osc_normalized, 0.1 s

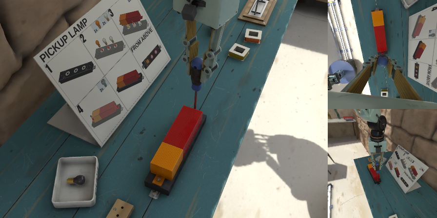R 827 402 206, 0 0 -100, 97 -26 0, 32. Camera 623 1045 801, 28 -60 -75, -90 -43 0

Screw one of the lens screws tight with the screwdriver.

[0.004, 0.003, -0.001, 0.000, -0.001, -0.243, 0.74]
